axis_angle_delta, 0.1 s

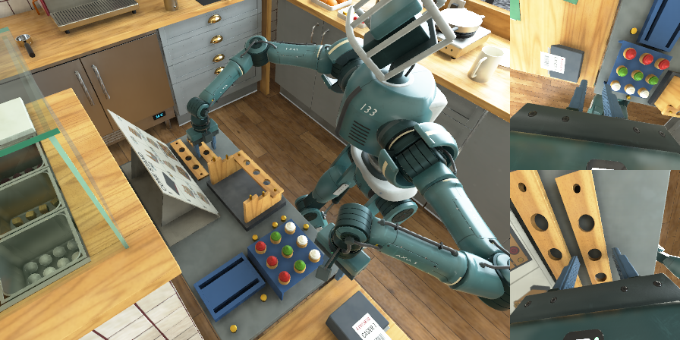R 560 -253 26, 0 1 -100, -92 -40 0, 60. L 328 390 217, 1 0 -100, 41 -91 0, 29. Base. Camera 574 653 966, -14 -62 -77, -97 24 -1

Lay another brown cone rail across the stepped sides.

right position: -0.1 0.1 -1.2; rotation: 0.29 -0.94 0.19 0.2
left position: 0.0 0.0 0.0
base: 0.0 0.0 0.0
